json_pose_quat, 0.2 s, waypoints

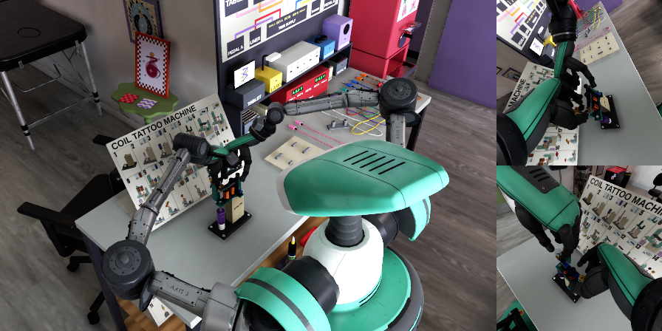R 467 -132 1079, -26 41 -87, 91 41 -8, 22, tips 15 21 124, 15 73 125, 6 43 74, -10 40 66, -21 39 59. L 464 -73 1111, 0 -3 -100, -33 94 -3, 10, tips 15 -29 125, 15 -64 126, 6 -44 74, -10 -40 66, -21 -39 59. Base. Camera -223 566 1950, 51 -56 -65, -74 -67 0
{"right": {"position": [0.467, -0.132, 1.079], "rotation": [0.230, -0.534, -0.807, -0.101], "gripper": 0.022, "thumb": [0.015, 0.021, 0.124], "index": [0.015, 0.073, 0.125], "middle": [0.006, 0.043, 0.074], "ring": [-0.010, 0.040, 0.066], "little": [-0.021, 0.039, 0.059]}, "left": {"position": [0.464, -0.073, 1.111], "rotation": [0.003, 0.167, -0.986, 0.015], "gripper": 0.010, "thumb": [0.015, -0.029, 0.125], "index": [0.015, -0.064, 0.126], "middle": [0.006, -0.044, 0.074], "ring": [-0.010, -0.040, 0.066], "little": [-0.021, -0.039, 0.059]}, "base": [0.000, 0.000, 0.000]}

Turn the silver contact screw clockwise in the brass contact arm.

{"right": {"position": [0.467, -0.129, 1.080], "rotation": [0.243, -0.510, -0.820, -0.088], "index": [0.015, 0.072, 0.125], "little": [-0.022, 0.040, 0.059]}, "left": {"middle": [0.006, -0.044, 0.073]}}
